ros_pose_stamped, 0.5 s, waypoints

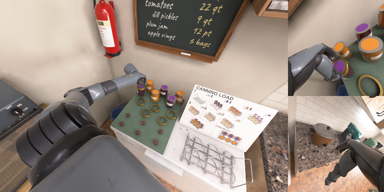R 429 -499 443, 2 -1 -100, 82 -57 2, 96, tips 17 -13 122, 29 106 123, 6 107 125, -18 107 121. L 605 500 124, -2 0 -100, -99 -16 2, 50, tips 17 -15 123, 27 -81 125, 6 -81 124, -13 -40 67. Base. Camera 109 51 741, 51 43 -75, 65 -76 0
right_pose: {position: {x: 0.4288, y: -0.4991, z: 0.4432}, orientation: {x: 0.887, y: 0.461, z: 0.005, w: 0.010}}
right_gripper: {position: 0.0960}
right_thumb: {thumb_x: 0.0168, thumb_y: -0.0127, thumb_z: 0.1219}
right_index: {index_x: 0.0291, index_y: 0.1060, index_z: 0.1235}
right_middle: {middle_x: 0.0056, middle_y: 0.1070, middle_z: 0.1246}
right_ring: {ring_x: -0.0180, ring_y: 0.1068, ring_z: 0.1211}
left_pose: {position: {x: 0.6052, y: 0.5000, z: 0.1244}, orientation: {x: 0.763, y: -0.646, z: -0.010, w: 0.007}}
left_gripper: {position: 0.0497}
left_thumb: {thumb_x: 0.0169, thumb_y: -0.0147, thumb_z: 0.1235}
left_index: {index_x: 0.0267, index_y: -0.0810, index_z: 0.1248}
left_middle: {middle_x: 0.0056, middle_y: -0.0807, middle_z: 0.1244}
left_ring: {ring_x: -0.0131, ring_y: -0.0400, ring_z: 0.0667}
base: {forward: 0.0000, left: 0.0000, turn_left: 0.000}

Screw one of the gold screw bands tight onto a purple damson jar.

right_pose: {position: {x: 0.4293, y: -0.4995, z: 0.4427}, orientation: {x: 0.887, y: 0.461, z: 0.005, w: 0.010}}
left_pose: {position: {x: 0.6079, y: 0.4992, z: 0.1244}, orientation: {x: 0.951, y: -0.308, z: -0.009, w: 0.002}}
left_gripper: {position: 0.0486}
left_thumb: {thumb_x: 0.0170, thumb_y: -0.0147, thumb_z: 0.1234}
left_index: {index_x: 0.0268, index_y: -0.0793, index_z: 0.1248}
left_middle: {middle_x: 0.0056, middle_y: -0.0789, middle_z: 0.1240}
left_ring: {ring_x: -0.0131, ring_y: -0.0410, ring_z: 0.0667}
